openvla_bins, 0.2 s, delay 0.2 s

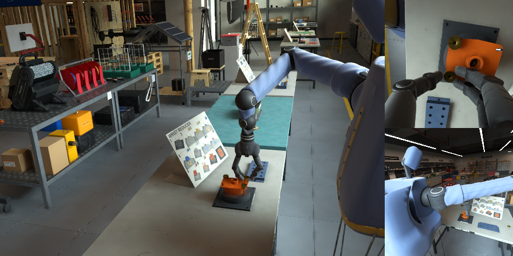R 252 220 1637, 4 94 33, -97 -3 22, 23, tips 0 -24 177, 15 22 178, -15 21 177. Base. Camera 871, -5 -94 -33

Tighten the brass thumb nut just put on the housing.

128 126 128 124 61 105 44 128 127 128 128 128 128 128 129 129 128 128 128
